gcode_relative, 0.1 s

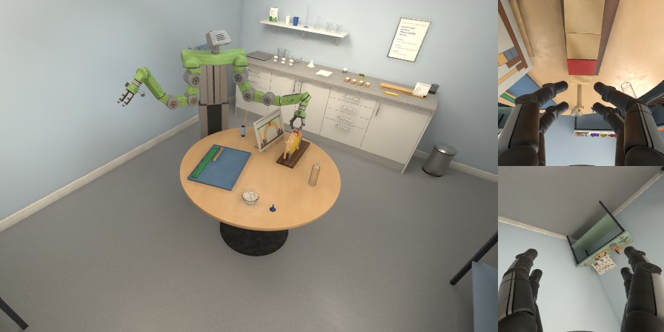R 267 -711 468, 24 -66 -71, 94 -3 35, 126, tips 18 -74 147, 18 74 147, -18 74 147, -18 -74 147. L 503 562 253, 37 -36 -85, 70 71 1, 38, tips 18 26 147, 18 -28 147, -18 -28 146, -18 28 147. Base. Camera 2233 -420 1332, -75 26 -61, 29 96 6

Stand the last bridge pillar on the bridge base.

T2 G91 G1 X14.6 Y-16.7 Z1.1 A1.0 B0.3 C0.1 S19.9
T2 M100 (thumb) 0.0 -1.6 -2.0
T2 M100 (index) 0.0 5.2 -3.0
T2 M100 (middle) 0.0 4.9 -3.0
T2 M100 (ring) 0.0 -3.9 -3.0
